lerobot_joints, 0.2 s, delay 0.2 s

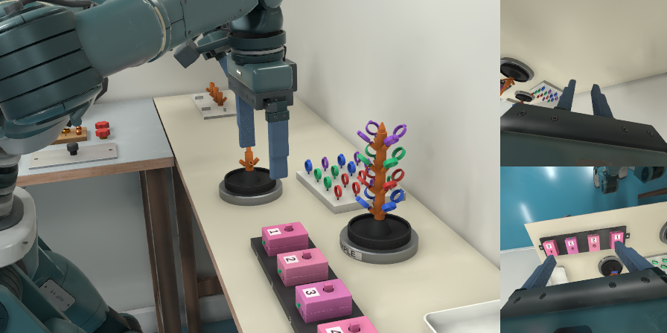R joints 1 102 15 126 -71 95 -142, 315 -362 227, 0 0 -100, 0 100 0, 110. L joints 83 73 -83 101 -79 64 152, 499 321 145, 31 -39 -87, 79 62 0, 30. Torso joints 377. Base. Camera 73 -1092 515, 27 89 -37, 95 -31 -5
{"right_j1.pos": 0.8, "right_j2.pos": 102.1, "right_j3.pos": 14.5, "right_j4.pos": 125.7, "right_j5.pos": -71.2, "right_j6.pos": 95.0, "right_j7.pos": -142.1, "right_grip.pos": 100, "left_j1.pos": 83.3, "left_j2.pos": 73.4, "left_j3.pos": -83.1, "left_j4.pos": 100.5, "left_j5.pos": -78.5, "left_j6.pos": 63.6, "left_j7.pos": 152.1, "left_grip.pos": 27, "t1.pos": 376.7, "forward.pos": 0.0, "left.pos": 0.0, "turn_left.pos": 0.0}

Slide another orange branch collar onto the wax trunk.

{"right_j1.pos": 0.8, "right_j2.pos": 102.1, "right_j3.pos": 14.5, "right_j4.pos": 125.7, "right_j5.pos": -71.2, "right_j6.pos": 95.0, "right_j7.pos": -142.1, "right_grip.pos": 100, "left_j1.pos": 79.7, "left_j2.pos": 81.1, "left_j3.pos": -82.5, "left_j4.pos": 95.3, "left_j5.pos": -81.1, "left_j6.pos": 57.8, "left_j7.pos": 155.5, "left_grip.pos": 27, "t1.pos": 376.7, "forward.pos": -0.1, "left.pos": 0.0, "turn_left.pos": 0.0}
